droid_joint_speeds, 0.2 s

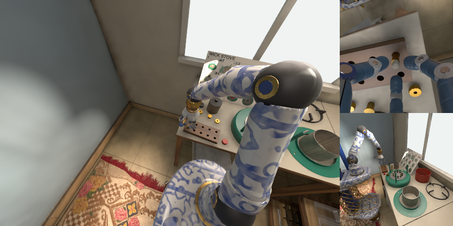R joints -3 27 31 120 -22 39 7, 394 188 870, 0 0 -100, 75 66 0, 24, tips 0 -20 146, 18 10 147, -18 10 147. Torso joints 499. Base. Camera -5 173 1519, 55 18 -81, 32 -95 0

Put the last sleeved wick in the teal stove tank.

[-0.07, 0.12, -0.10, 0.05, -0.12, -0.17, 0.09, 0.89, 0.000, 0.000, 0.000, 0.000, 0.000, 0.000, 0.007, -0.006, 0.000, 0.000, 0.000, 0.000, 0.00]
